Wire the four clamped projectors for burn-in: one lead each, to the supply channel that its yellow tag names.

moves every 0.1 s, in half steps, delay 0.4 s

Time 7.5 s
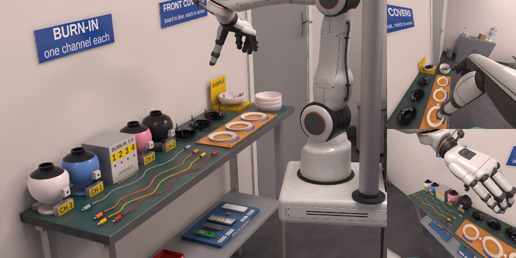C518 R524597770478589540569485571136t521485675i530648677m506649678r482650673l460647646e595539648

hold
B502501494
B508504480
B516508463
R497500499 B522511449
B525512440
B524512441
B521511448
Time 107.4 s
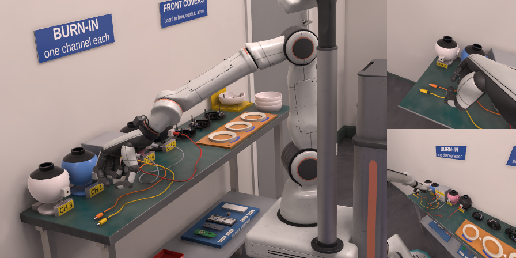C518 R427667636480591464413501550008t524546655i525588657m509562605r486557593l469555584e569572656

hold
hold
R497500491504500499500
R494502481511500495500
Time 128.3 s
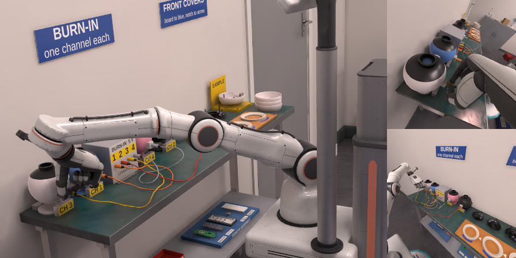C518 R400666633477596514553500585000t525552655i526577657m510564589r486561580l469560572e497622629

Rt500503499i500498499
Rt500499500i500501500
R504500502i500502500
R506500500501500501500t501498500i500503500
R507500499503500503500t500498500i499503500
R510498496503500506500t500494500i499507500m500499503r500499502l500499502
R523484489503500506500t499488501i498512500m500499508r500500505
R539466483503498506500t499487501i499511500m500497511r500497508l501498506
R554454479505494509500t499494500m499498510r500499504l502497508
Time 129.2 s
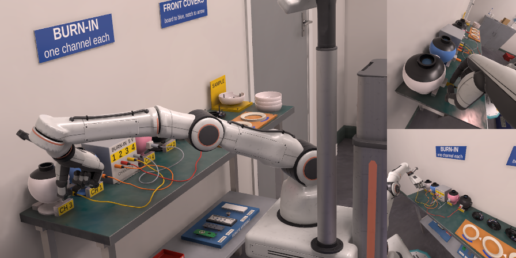C518 R401666633477596514553500585000t525550655i526579657m510564589r486561580l469560572e498621629

R569452477507490510500t500500499i500503500m499500508r500496506l501498505
R579450473508488514500r500498507
R583448474509488516500m500501503l500500502
R577454477508488514500t500501500m500500502r500500503
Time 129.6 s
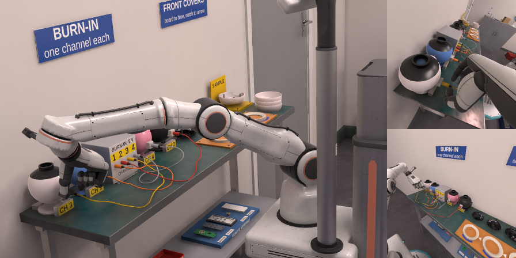C518 R405663631473595516552500585016t525540656i525590657m510562596r486560584l468558575e504611629

R561466484507490510500r500500501l501500502
R540480490505496506500r500500501l501500502
hold
Rl500499502
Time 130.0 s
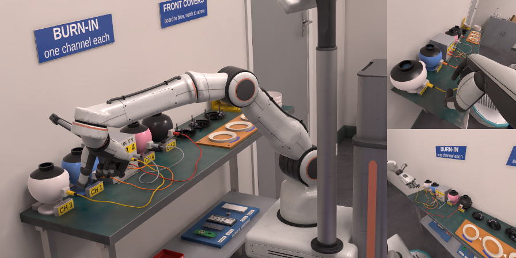C518 R420652625461590519544500590017t524539655i525594657m509562604r486557592l469556580e525590631

hold
hold
hold
hold
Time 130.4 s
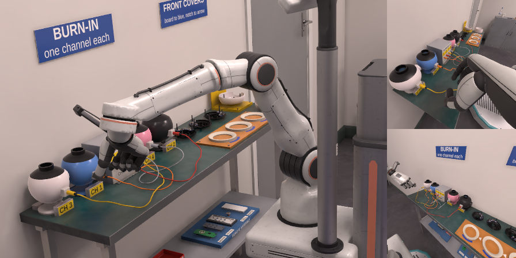C518 R428647623454586520540500592017t524540655i525594657m509562605r486557594l470556583e535584633

hold
hold
hold
hold
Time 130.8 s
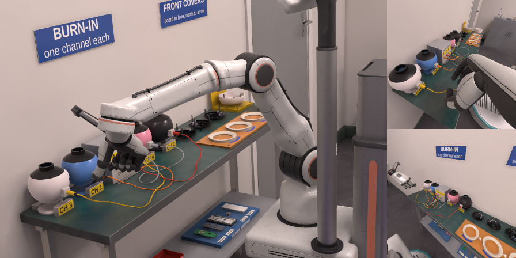C518 R428647623455587520540499592017t524540655i525594657m509562605r486557594l469555584e535584633

hold
hold
hold
hold
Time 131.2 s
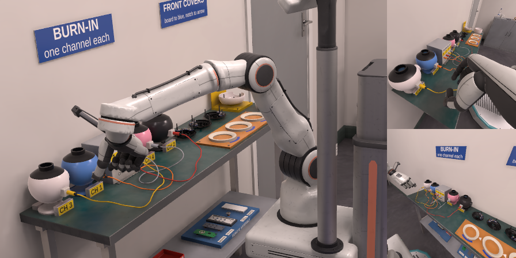C518 R428647623455587521540499591017t524540655i525594657m509562605r486557594l469555584e535584633

hold
hold
hold
hold
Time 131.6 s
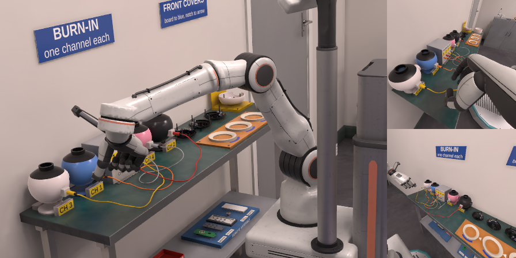C518 R428647623455587521540499591017t524540655i525594657m509562605r486557594l469555584e535584633

done
